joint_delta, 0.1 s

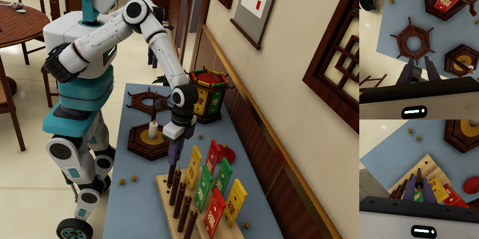R joints 131 -12 140 95 45 57 -19, 470 -376 209, 0 1 -100, 52 86 1, 21. L joints 127 67 -105 135 -67 93 -73, 299 250 274, 0 0 -100, 64 -77 0, 35. Torso joints 384. Base. Camera 431 -1027 834, 4 82 -57, 99 5 15

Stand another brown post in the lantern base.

R508497494497495514504480 B500500500
